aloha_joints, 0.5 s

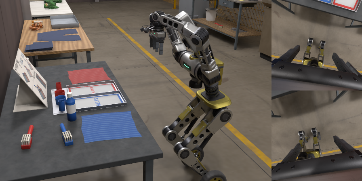R joints -9 137 54 109 -32 101 -128, 278 -197 1082, 0 0 -100, 0 -100 0, 110. L joints 157 12 -116 75 -27 103 -125, 339 42 1138, 0 0 -100, 0 -100 0, 110. Torso joints 242. Base. Camera 975 1783 1680, -25 -88 -40, -96 27 0
[2.736, 0.202, -2.017, 1.307, -0.465, 1.803, -2.175, 1.00, -0.163, 2.395, 0.936, 1.898, -0.567, 1.757, -2.226, 1.00, 0.242, 0.000, 0.000, 0.000]

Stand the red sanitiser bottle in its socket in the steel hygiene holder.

[2.736, 0.207, -2.020, 1.323, -0.465, 1.791, -2.173, 1.00, -0.164, 2.391, 0.932, 1.910, -0.571, 1.747, -2.224, 1.00, 0.260, 0.000, 0.000, 0.000]
